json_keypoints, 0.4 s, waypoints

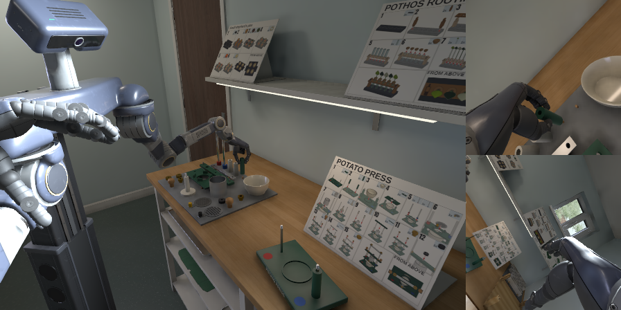R 321 -358 539, 67 23 -71, 36 74 58, 96, tips 15 -12 123, 21 106 124, 4 106 125, -13 107 122, -28 104 102. L 336 701 109, 0 0 -100, -87 -50 0, 16, tips 15 -31 124, 24 -62 125, 6 -62 125, -10 -41 57, -22 -42 52. Base. Camera 569 -629 675, -19 91 -37, 98 18 -6
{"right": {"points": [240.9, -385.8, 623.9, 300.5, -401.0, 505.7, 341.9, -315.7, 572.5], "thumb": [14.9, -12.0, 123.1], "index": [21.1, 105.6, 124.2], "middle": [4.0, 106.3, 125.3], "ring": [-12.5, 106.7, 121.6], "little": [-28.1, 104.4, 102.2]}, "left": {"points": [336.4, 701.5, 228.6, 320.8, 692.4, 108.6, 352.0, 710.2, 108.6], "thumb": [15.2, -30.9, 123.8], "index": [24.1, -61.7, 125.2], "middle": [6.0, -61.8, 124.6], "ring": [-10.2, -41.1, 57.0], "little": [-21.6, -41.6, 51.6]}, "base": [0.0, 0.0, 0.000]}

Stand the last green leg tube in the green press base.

{"right": {"points": [240.5, -386.0, 624.0, 300.1, -401.2, 505.8, 341.5, -315.9, 572.6]}, "left": {"points": [348.4, 672.5, 256.6, 339.3, 667.1, 136.6, 357.6, 677.6, 136.6], "thumb": [15.9, -40.9, 120.8], "index": [23.0, -55.9, 123.5], "middle": [6.0, -57.6, 122.9], "ring": [-10.1, -42.8, 55.7], "little": [-21.4, -41.6, 51.0]}, "base": [0.1, -0.1, -0.001]}
